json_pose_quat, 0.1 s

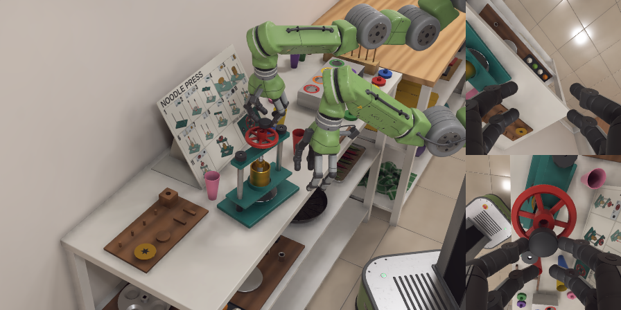R 646 -50 279, -10 -13 -99, 85 -53 -1, 31, tips 19 -24 147, 18 24 147, -18 14 144, -18 -14 144. L 588 203 272, 18 3 -98, -14 99 0, 61, tips 18 38 147, 18 -38 147, -18 -38 147, -18 39 147. Base. Camera 956 1284 1216, -13 -78 -62, -99 15 1
{"right": {"position": [0.646, -0.050, 0.279], "rotation": [0.034, 0.872, 0.482, -0.074], "gripper": 0.031, "thumb": [0.019, -0.024, 0.147], "index": [0.018, 0.024, 0.147], "middle": [-0.018, 0.014, 0.144], "ring": [-0.018, -0.014, 0.144]}, "left": {"position": [0.588, 0.203, 0.272], "rotation": [0.089, -0.071, 0.994, 0.007], "gripper": 0.061, "thumb": [0.018, 0.038, 0.147], "index": [0.018, -0.038, 0.147], "middle": [-0.018, -0.038, 0.147], "ring": [-0.018, 0.039, 0.147]}, "base": [0.000, 0.000, 0.000]}

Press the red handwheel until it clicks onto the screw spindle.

{"right": {"position": [0.647, -0.050, 0.279], "rotation": [0.034, 0.872, 0.483, -0.073], "gripper": 0.016, "thumb": [0.019, -0.019, 0.145], "index": [0.018, 0.017, 0.145], "middle": [-0.018, 0.017, 0.145], "ring": [-0.018, -0.017, 0.145]}, "left": {"position": [0.589, 0.203, 0.271], "rotation": [0.088, -0.071, 0.994, 0.007], "gripper": 0.060, "thumb": [0.018, 0.039, 0.147], "ring": [-0.018, 0.038, 0.147]}, "base": [0.000, 0.000, 0.001]}
